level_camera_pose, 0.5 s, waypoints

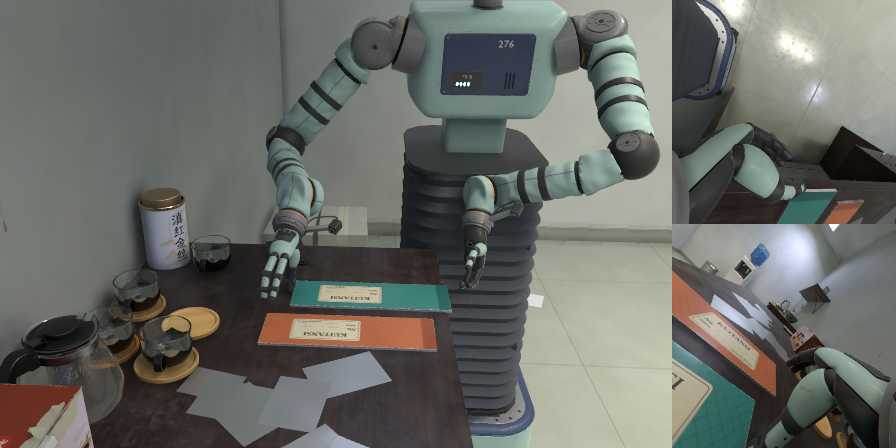R -98 521 918, -10 92 -38, -24 -39 -89, 81, tips 12 -15 101, 18 94 102, 3 94 103. L 255 542 1022, -41 7 -91, -3 -100 -7, 28, tips 13 -19 105, 18 -59 106, 4 -60 105. Camera 551, 0 39 92, 100 0 0
R475630479490592462476461411081t500500500i500500500m500500500 L564636506459507409497400493028t500500500i500500500m500500500

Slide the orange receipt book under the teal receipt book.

R487630479t501500500 Lt500500499
